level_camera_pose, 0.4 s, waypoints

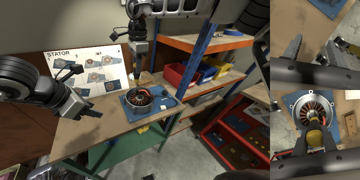R 8 192 376, 0 100 2, -31 -2 95, 29. L -150 270 208, 33 88 35, 73 0 -68, 54. Base. Head -14 40. Camera 420, 0 64 76, 100 0 0
R502548344500600502469498595029 L462567302533588535573500432054 B500500500 E500500

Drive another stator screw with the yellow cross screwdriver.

R502547344500600502470498595019 L463567302533588535573500432054
